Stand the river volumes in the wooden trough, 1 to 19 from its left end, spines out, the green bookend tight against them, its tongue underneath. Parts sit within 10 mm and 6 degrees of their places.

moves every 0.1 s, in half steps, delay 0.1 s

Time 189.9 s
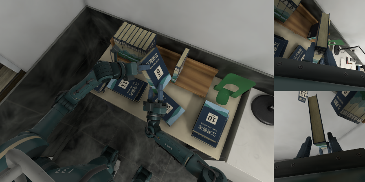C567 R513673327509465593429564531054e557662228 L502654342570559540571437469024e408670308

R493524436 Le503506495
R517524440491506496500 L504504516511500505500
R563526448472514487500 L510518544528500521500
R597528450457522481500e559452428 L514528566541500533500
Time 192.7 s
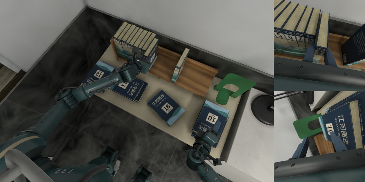C567 R581699286558543569473590467062e578636191 L504683375543552574586501449024e410667310

R506540508 L495512503500498498500
R498520500 L498506501502498499500
hold
hold
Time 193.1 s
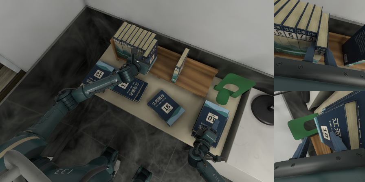C567 R582703288558542570474591468060e578639193 L504685375543551574586499450024e410667310

hold
hold
L500504502
L499508504
hold
hold
L501510504502500500512
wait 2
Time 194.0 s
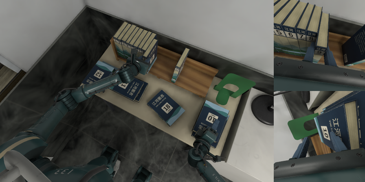C567 R582703288558541570474591468060e578639193 L503685376543551574587500450029e410668310

L502498500500500500500
R494512490 L495498486
R482512466 L478494455
R467512442 L473498433
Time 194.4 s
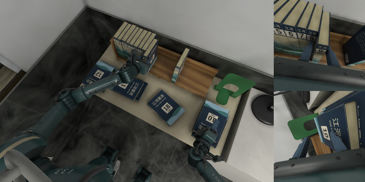C567 R582703287558541570474591468060e578639191 L503686374543551574587500450036e407669309

R462512431 L500504442
R468504440e501490465 L530512479
R484486465 L543512525
R483474479 L538504553
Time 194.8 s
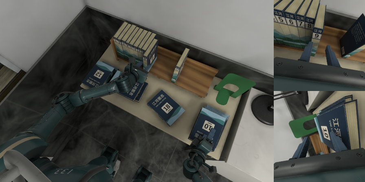C567 R575703276558542570474591468061e578638185 L502686365543551574587500450036e407671308

R459474473 L525500548
R435488457 L517498531
R424496450500498500500 L507498512
R434496459 L503498503
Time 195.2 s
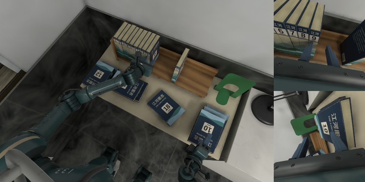C567 R566699268557543570473590467062e577638181 L509687374543551574587500450036e415667309

R463498476
hold
hold
hold
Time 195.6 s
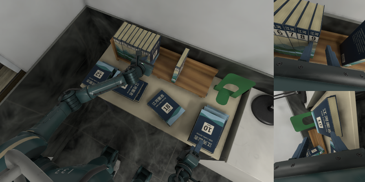C567 R559698264557543570474590467062e577640181 L509687374543551574587500450036e414667309

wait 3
R500502502 L500498502
hold
hold
L502500500
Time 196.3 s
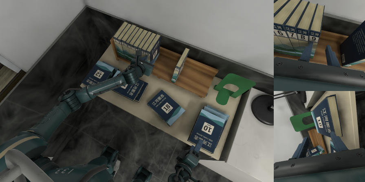C567 R559698264557543570474590467062e577640181 L509686374543551574587500450036e414667309

L500500498
R499516498508500494500 L488488474
R497534495518500486500e495534530 L471472443e465518493
R494546492523500481500 L462462422
R493544494524500479500 L462462422
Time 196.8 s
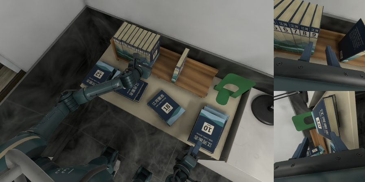C567 R558704263560530574481595476062e576646186 L504681364543551574586500450036e409670308

R491546494523500481500 L472474446
R491544496523500481500
R506532510517500488500e481544512
R524516529e491518502
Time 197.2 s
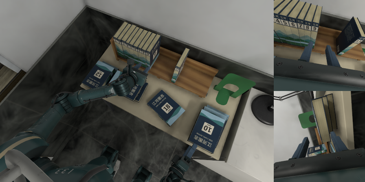C567 R557712263562512577492599490062e573655191 L500678358543551574587500450036e405671308

R535504540 L500498498
R534500544
R525500531 L500500500
hold
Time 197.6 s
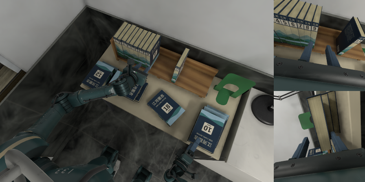C567 R564713271563510577493599492062e572657192 L500678357543551574587500450036e405671308

hold
R500500500500500500460
R500500500500500500460
R500500500500500500460
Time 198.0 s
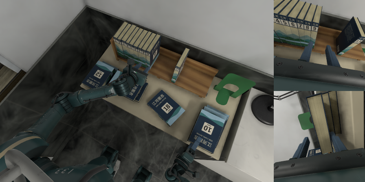C567 R564713271563511577493599492051e572657193 L500678358543551574587500450036e405671308

R500498500500500500460
R500498500500500500460
R500498500500500500467
R500500500500500500500
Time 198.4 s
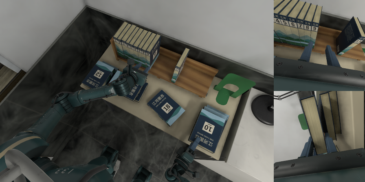C567 R564713271563510577494600492030e572657193 L500678358543551574587500450036e405671308

hold
hold
R502478507
R510454519500500502500
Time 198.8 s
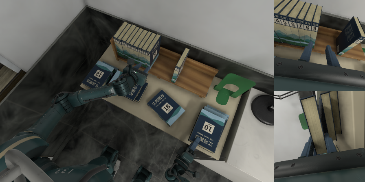C567 R564712272562510577494599492030e572656193 L501678358543551574587500450036e405671308

R523442547509500496500
R532442570518502492500e501492535
R515434572518504502500e503488536
R490418555514504518500e507476520
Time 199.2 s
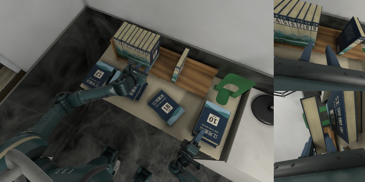C567 R569701284564506577492600499030e574652196 L501678358543551574587500450036e405671308

R469406540511504530500e510470511
R463402534512504534500e510470511
R460404535511504538500e508472517
R458404537513504538500e506472526 L502500492504498499525
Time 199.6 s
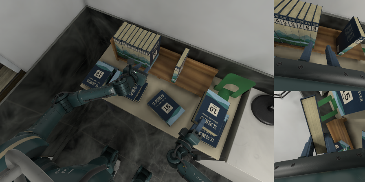C567 R562682291563519575466594505030e576646199 L501678358543551574587500450036e405671308

R455410538513504540500 L509494457522496493500
R451418539512504542500 L519490416541494486500
R451426539512504544500 L523488392552492482500
R448430543513504547500 L524484388556490481500
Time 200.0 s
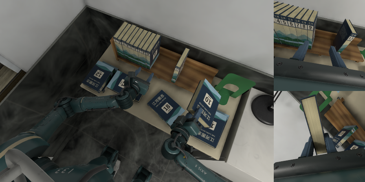C567 R553667298558533574441580510030e576642205 L503677346543533584588503453062e406675304

R446438544514506549500e488488555 L523484386557490479500
R441442547514506551500e485488558 L523486384557490479500
R441446547513506553500e482494555 L523486384554492481500
R441446547513506553500e478498554 L522484382554492481500
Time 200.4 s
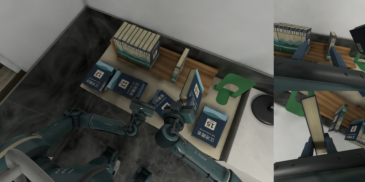C567 R542655308546548574416552518030e573639217 L508674323538492592592508462061e413685293

R439450546513506553500e474498555 L521482386554492481500
R439448546513506553500e475496551 L522478398552492482500
R438446548513506555500 L522468444539494485500
R443450545512506550500 L523462491525496492500
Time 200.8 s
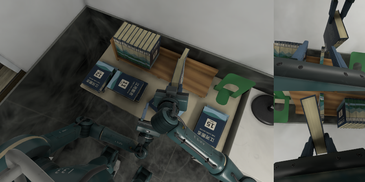C567 R528643319525559577404508526030e566638231 L513669301529452583595507471061e427687283

R462466529511504532500 L515472512513496497500
L507490506504498499500
hold
hold
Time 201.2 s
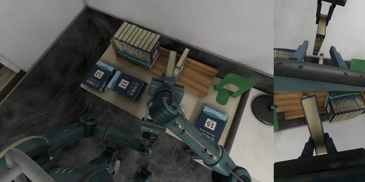C567 R523639323518560578404493528030e564639235 L515665302527447580596507473061e430686283

L506482524498502500500
L515466545496504499500
R500498500502500500500 L519460554496502499500
L516466550
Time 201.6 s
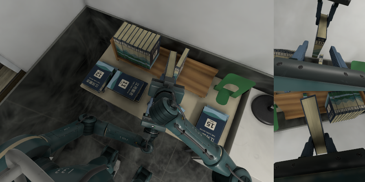C567 R523640323518560578404493527030e564639235 L517660310528448581596506471061e431683287

L515468545498500500500
L514472541
L510482527
hold
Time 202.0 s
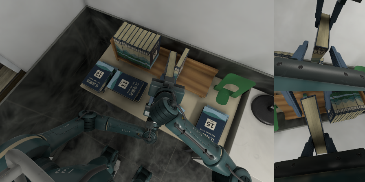C567 R523640323518560578404493528030e564639235 L520655317527449582596506471061e432681290

hold
L499500498500500500460
L500500498500500500460
L500500498500500500460
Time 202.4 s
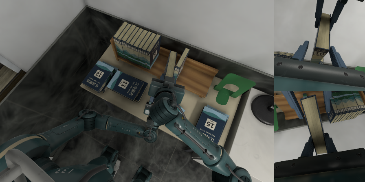C567 R523640323518560578404493527030e564639235 L520655318527449582596506471055e432680290

L500500500500500500460
L498500500500500500460
hold
R500496498
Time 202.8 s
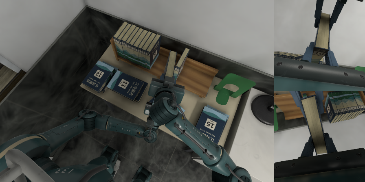C567 R523640323518560578404492527030e563639235 L520655318528449582596506471030e432680290

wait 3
R502498500500500500512
hold
hold
R499504498
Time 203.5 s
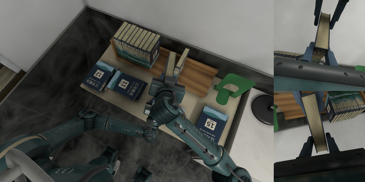C567 R523639323518560578404492528042e564639235 L520656318528451582596506471030e432680290

R495494486500500498520
R492478467
R489464454
R488460448
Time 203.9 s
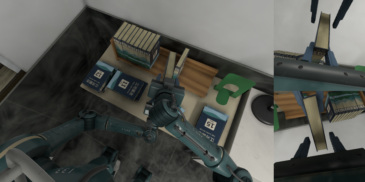C567 R522637320518559578404493527059e564638234 L520655318528450582596506471030e432680290

R490470458 L499500520493502502500
R493486478 L496508555472506512500e476494523
L492514582456508518500e464492530
R500500502 L488516590452508517500e465490530
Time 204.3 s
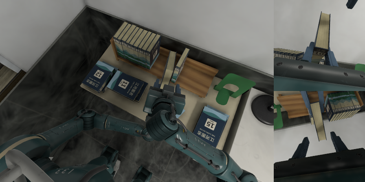C567 R521631312518559578404493528062e565635233 L520656323531460586595507469030e429680292

L488516588452506517500e472488528
L489516586452506517500e480482530
L489514584452508517500
L488516581452508517500
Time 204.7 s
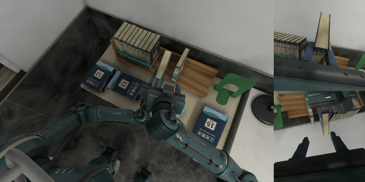C567 R521631312518559578404493528062e565635233 L518661343540505591591506459030e423676300

R500514500499494489500 L486516579454508517500
R500542502495486472500 L487522575457506516500
R501566504492480457500 L487528569464506513500
R499574504492476451500 L487540559471504509500
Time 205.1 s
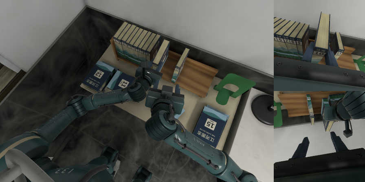C567 R521637312521559578402506521062e566637232 L516666359543541581588502452030e422669306

R500572502492476451500e505506489 L483552551482502506500
R501570502492476451500e504502491 L482564545491502504500
R501570504492476451500 L486556530
R499570504490476450500 L493530513500500500500
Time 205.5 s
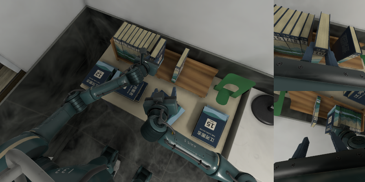C567 R521652313528554579409541503062e567638230 L513678370542554573587500450030e420668307

R500570502490476450500
R500570502492476451500
R499572504491476452500
R499570506491476452500e495508505
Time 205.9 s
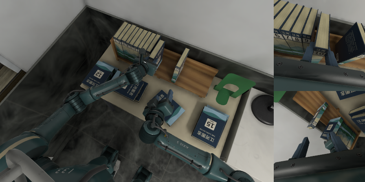C567 R521667314532548581430570486062e566641230 L512680370542554573587500450029e420668307

R499568506492476451500e491506510
R499568504492476451500e489508512
R499570504492478451500e488512514
R499570504492478451500e486512515
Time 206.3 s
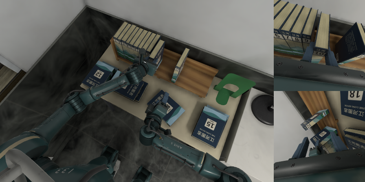C567 R521682315534541584463588471062e564643232 L512680370542554573587500450029e420668307

R497554503493482463500 L500496500
R498526501497490481500
R498506500
hold
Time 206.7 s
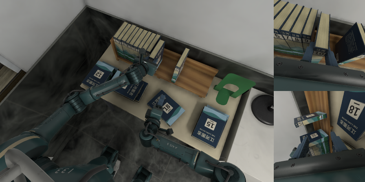C567 R520691316534537587487593466062e563644234 L512680371542554573587500450029e420668307

hold
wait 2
R500498498 L500494498
L500492498
hold
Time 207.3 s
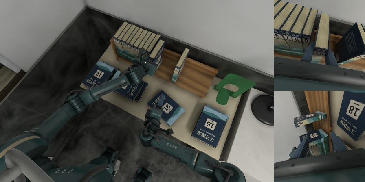C567 R520691316534537587486593466062e563644233 L512680370542554573587500450029e420668307

hold
hold
L493506502504500501500
L488514507
L485520511504500501500
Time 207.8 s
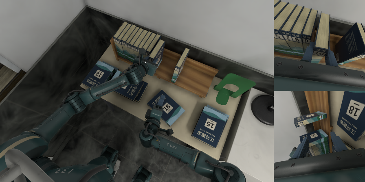C567 R520691316534537587486593466062e563644233 L512681371542554573587501450029e420668307

L485518511504500501500
L493516504502500499500
L495512503500500498500
L498506501
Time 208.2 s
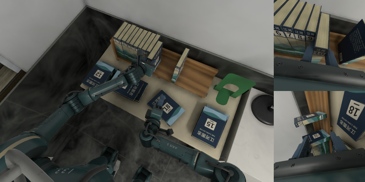C567 R520690315534537587486593466062e563644233 L510685372543553573586500450030e417670307

hold
hold
R500500500 L498506500500498500512
hold
hold
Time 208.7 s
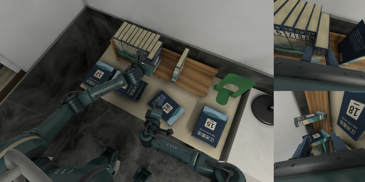C567 R520691315534537587486593466062e563644233 L510685372543553573587499450040e417670307

hold
L491498479
L471494443
L476496430
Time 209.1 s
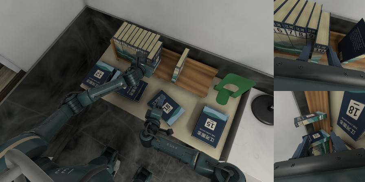C567 R520691316534537587486593466062e563644233 L507685367543553574587499450042e413672306

L507506446
L536512488
L545510534e548488500
L536502554
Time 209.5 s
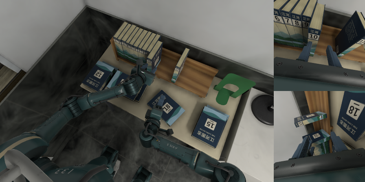C567 R520690315534537587486593466062e563644233 L510686362543552574587499450042e415674304

L524500545
L514498526
hold
L501500504
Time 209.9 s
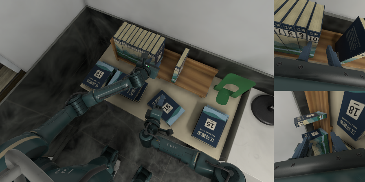C567 R520690315534537587486593466062e563644233 L515686370542553574587499450042e422670305

hold
hold
L482480465
R493500504 L462456431
R457502522498494501500 L450438428
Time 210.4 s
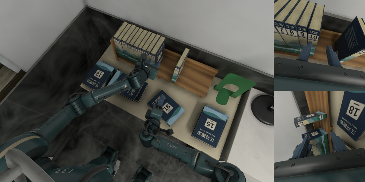C567 R520690316534537587486593466062e563644234 L511682363543552574587499450042e417672305

R419504543496486501500e456506553 L449430450
R399506557496482501500e440506565 L449420481
R397504558498484500500e434508564 L449410506
R396504554498484501500e432510557 L447400522
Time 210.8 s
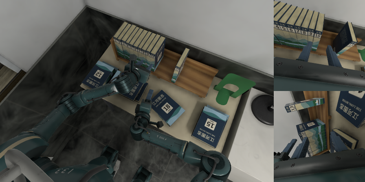C567 R501692326525539589490592462062e551646246 L501666358543552574587499450042e410670308

R396504554498482501500e429508552 L450404527
R398504555498482501500e428504548 L469438517
R395506556496482501500e423506544 L488476507
R397504556496482501500e422504540
